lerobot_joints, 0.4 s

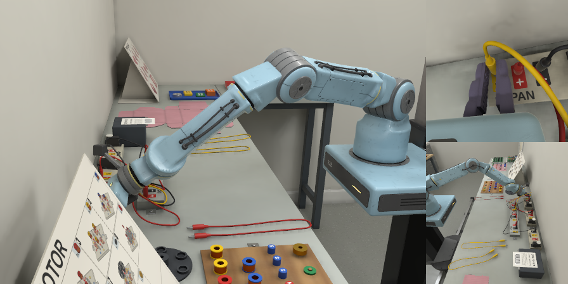R joints -29 71 -23 62 -125 7 -28, 848 213 58, 84 -1 -54, -1 -100 0, 11. Torso joints 529. Base. Camera 711 1105 511, -14 -93 -33, -99 14 2
{"j1.pos": -29.5, "j2.pos": 71.4, "j3.pos": -23.4, "j4.pos": 62.0, "j5.pos": -125.0, "j6.pos": 7.0, "j7.pos": -27.9, "grip.pos": 15, "t1.pos": 528.8, "forward.pos": 0.0, "left.pos": 0.0, "turn_left.pos": 0.0}

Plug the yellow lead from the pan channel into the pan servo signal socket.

{"j1.pos": -28.0, "j2.pos": 70.6, "j3.pos": -19.3, "j4.pos": 63.8, "j5.pos": -129.0, "j6.pos": 9.4, "j7.pos": -28.5, "grip.pos": 0, "t1.pos": 528.6, "forward.pos": 0.0, "left.pos": 0.2, "turn_left.pos": 0.0}
